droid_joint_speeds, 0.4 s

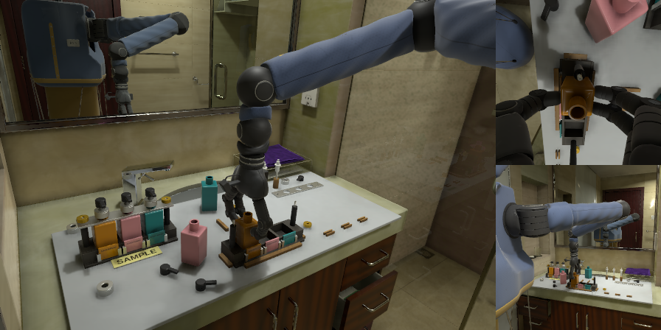R joints 102 44 -118 113 -69 -2 165, 699 -260 894, 3 -2 -100, 99 -14 4, 45, tips 0 -36 160, 15 31 160, -15 31 160. Torso joints 736. Base. Camera 192 242 1348, 67 -65 -37, -68 -73 6

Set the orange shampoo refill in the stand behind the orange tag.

[0.00, 0.00, 0.00, 0.00, 0.00, 0.00, 0.00, 0.67, 0.000, -0.028, 0.023, 0.000, 0.024, 0.010, 0.000, 0.024, 0.010, 0.000, 0.000, 0.000, 0.000]
